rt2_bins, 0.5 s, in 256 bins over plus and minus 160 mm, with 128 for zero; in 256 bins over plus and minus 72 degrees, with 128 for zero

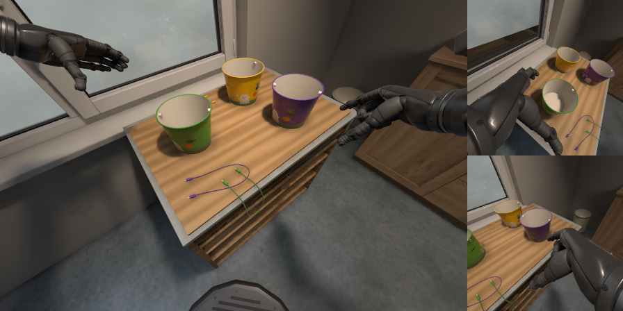R 542 -173 209, 16 62 -77, 97 -26 0, 72, tips 15 -12 123, 15 105 124, 6 44 74, -10 40 66, -21 39 59. L 562 346 285, -2 -69 -72, -98 -12 14, 96, tips 15 36 106, 21 -130 107, 4 -130 108, -13 -131 104, -31 -125 83. Base. Head 9 34. Camera 229 14 461, 61 12 -78, 14 -99 -4

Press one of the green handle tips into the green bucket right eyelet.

0 128 128 128 128 128 128 64 128 128 128 128 128 128 128 128 128 128 128 128 128 128 128 169 64 99 138 119 92 0 128 128 128 128 128 128 128 128 128 128 128 128 128 128 128 128 128 128 128 128
